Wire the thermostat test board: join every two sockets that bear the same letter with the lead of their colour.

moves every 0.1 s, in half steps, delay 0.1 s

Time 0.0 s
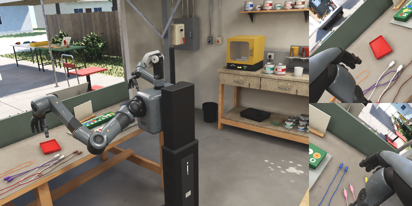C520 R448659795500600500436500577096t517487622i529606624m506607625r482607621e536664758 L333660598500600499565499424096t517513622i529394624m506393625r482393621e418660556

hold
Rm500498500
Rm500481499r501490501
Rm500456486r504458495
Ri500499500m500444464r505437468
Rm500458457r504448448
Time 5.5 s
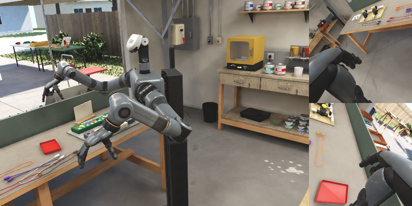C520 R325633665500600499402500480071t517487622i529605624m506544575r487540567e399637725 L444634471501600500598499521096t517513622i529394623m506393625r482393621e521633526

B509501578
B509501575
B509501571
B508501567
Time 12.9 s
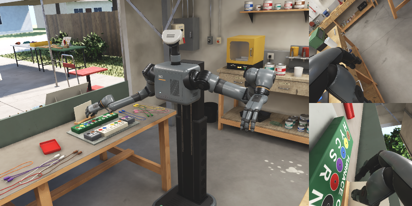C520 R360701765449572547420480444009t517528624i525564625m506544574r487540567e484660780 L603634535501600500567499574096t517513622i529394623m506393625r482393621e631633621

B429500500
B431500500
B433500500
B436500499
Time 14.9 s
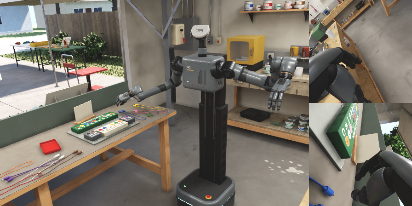C520 R411701822449572547420479444009t517528624i525564625m506544574r487540567e538660839 L654634591501600500567499574096t517513622i529394623m506393625r482393621e685633680

hold
hold
hold
R500532502
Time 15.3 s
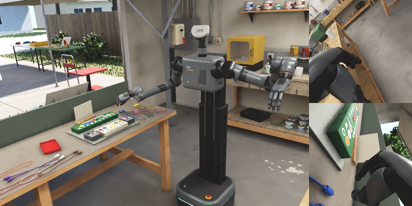C520 R411701822449572547420479444009t517528624i525564625m506544574r487540567e538660839 L653634591501600500567499574096t517513622i529394623m506393625r482393621e685633680

R498560500500498502500
R498548498
hold
hold
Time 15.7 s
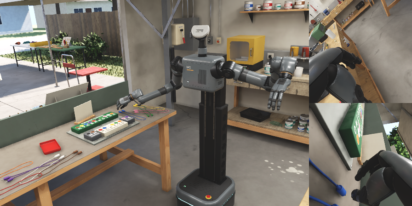C520 R410710822448572546421479443009t517528624i525564625m506544574r487540567e539665835 L653633591501600500567499574096t517513622i529394623m506393625r482393621e685633680

hold
hold
hold
R500502500
R500506502
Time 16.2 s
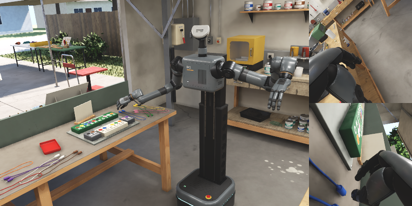C520 R411709822448572546421479443009t517528624i525564625m506544574r487540567e539665834 L654634591501600500567499574096t517513622i529394623m506393625r482393621e685633680

R500508504
R500508506
R502508504
R500508504
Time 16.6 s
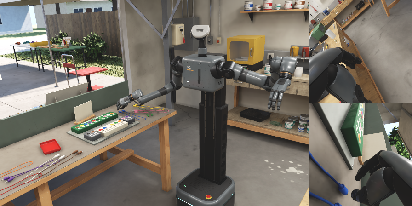C520 R411711823448572546421479443009t517528624i525564625m506544574r487540567e539666834 L654634591501600500567499574096t517513622i529394623m506393625r482393621e685633680

R500508504
R500508504
R502510504
R502508504500500498500
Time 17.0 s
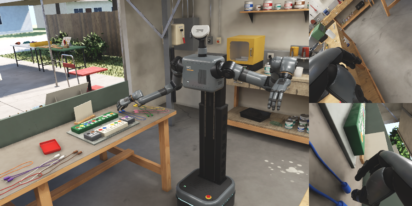C520 R411713823448572546421479443009t517528624i525564625m506544574r487540567e539667833 L653634591501600500567499574096t517513622i529394623m506393625r482393621e685633680

R500508504
R500510502
R500512500
R500512500
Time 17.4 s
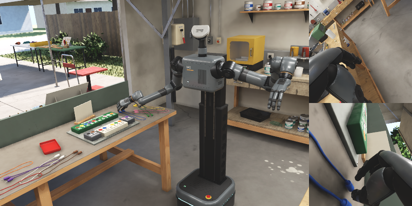C520 R411715824448572546420480443009t517528624i525564625m506544574r487540567e539667833 L654634591501600500567499574096t517513622i529394623m506393625r482393621e685633680

R500512500
R500512500
R500510500
R500510500
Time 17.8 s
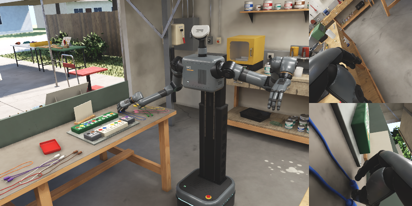C520 R411717824448572546420480443009t517528624i525564625m506544574r487540567e539668831 L653634591501600500567499574096t517513622i529394623m506393625r482393621e685633680

R500512500
R500498500
hold
hold
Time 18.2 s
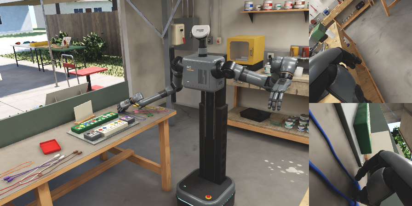C520 R411718824448572546420480443009t516529623i525564625m506544574r487540567e539669830 L654634591501600500567499574096t517513622i529394623m506393625r482393621e685633680

hold
R500500500
hold
R500502500t500504500i500496500
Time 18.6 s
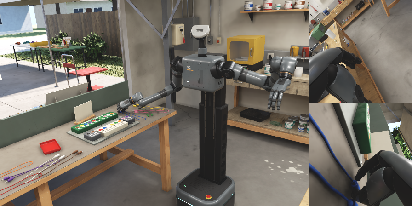C520 R411718824448572546420480443009t517528623i525564625m506544574r487540567e539669831 L653634591501600500567499574096t517513622i529394623m506393625r482393621e685633680

R500508500t500505500i500495500
R500514500i499495500
R500514500t501504500i499495500
R500514502t501502500i499494500
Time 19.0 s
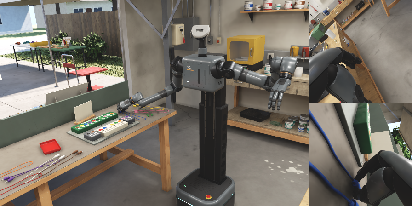C520 R411718824448572546421479443004t515532623i525560625m506544574r487540567e539669830 L654634591501600500567499574096t517513622i529394623m506393625r482393621e685633680

Ri500497499r500500499
Rt502509497i499491496m500500498r500500498
Rt503516495i499485493m500500497r500500497
R500506504t503518494i499482492m500500497r500500497
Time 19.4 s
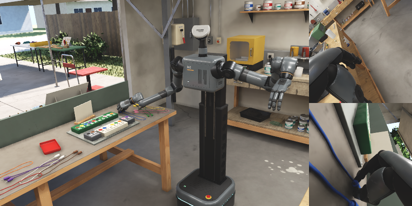C520 R411718824447571546421479443002t516533624i525559625m506544574r487540566e539670829 L654634590501600500567499574096t517513622i529394623m506393625r482393621e685633680

R502482504i499481492m500500497r500500497
R498452492494500498500m500500497r500500497
R489424460478498499500t504512496i499485494m500500497r500500497
R484420427462496497500t504507498i499491497m500500497r500500497
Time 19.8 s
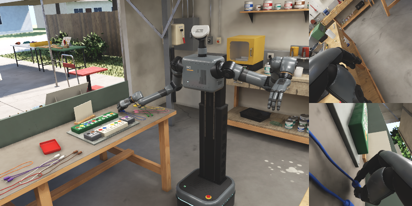C520 R410714823448573545420478443000t514535623i524558625m506544570r487540562e539667833 L653633591501600500567499574096t517513622i529394623m506393625r482393621e685633680

R477436401448494492500t504506498i499492497m500500497r500500497
R472456389442494488500m500500497
R468468385441494484500m500500497r500501498
R468476383443492478500t503510497i499490496m500500497
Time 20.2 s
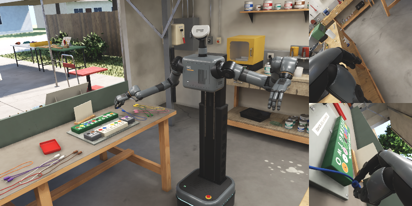C520 R406700803451586515421463451001t515533623i524558625m506544566r487540559e531660839 L654634591501600500567499574096t517513622i529394623m506393625r482393621e685633680

R466482383445492470500t503512497i499489496m500501498
R466482383447494464500t504514496i499487495r500501499
R464484383451494458500t504516495i499485494
R462486383458494455500t504517494i498483493r500501499
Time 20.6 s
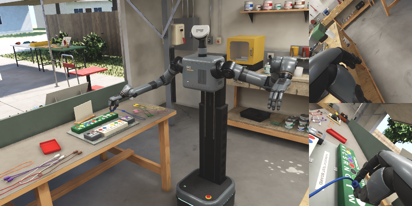C520 R399696776470592475415462463001t515534623i524558625m506545563r487541558e513654838 L654633591501600500567499574096t517513622i529394623m506393625r482393621e685633680

R462486383464494451500r500501499
R460486383468494447500
R460486381474494443500t506517495
R462490381480494443500
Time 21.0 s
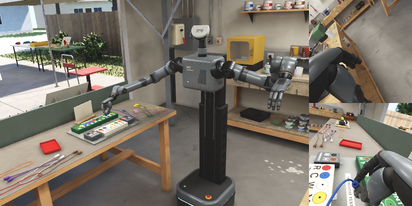C520 R392694749505586449407485466000t514535623i524557625m506545563r486543556e490647826 L653633591501600500567499574096t517513622i529394623m506393625r482393621e685633680

R468500395486494449500
R477510417491496462500
R488524454497498480500
R497532484500500494500
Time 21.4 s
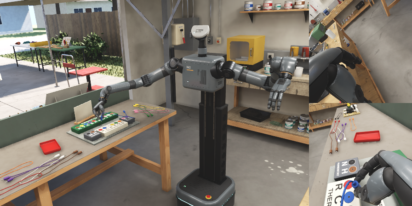C520 R387694726537571440409516462000t514535623i524557625m506545563r486543556e474645798 L653634590501600500567499574096t517513622i529394623m506393625r482393621e685633680

R500522500500500498500t506513496i499486495
R500506502500500500500t505508498i499491497
Rt505507498i499492497
hold
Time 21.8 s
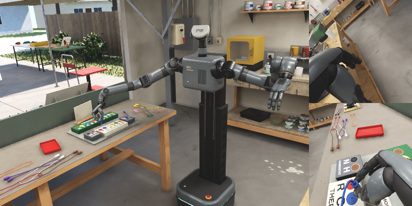C520 R387698724540569440410519461001t515534623i524558625m506545563r486543556e473645792 L654633591501600500567499574096t517513622i529394623m506393625r482393621e685633680

hold
hold
R502500500
R506504498
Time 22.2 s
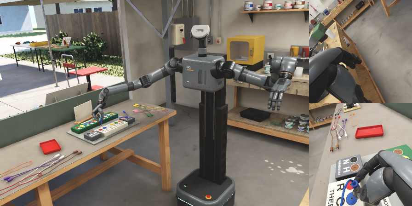C520 R387698724540569440410519461002t516533623i524558625m506545563r486543556e473645792 L653634591501600500567499574096t517513622i529394623m506393625r482393621e685633680

R508506496
R508506494
R508504494498500498500
R508506496
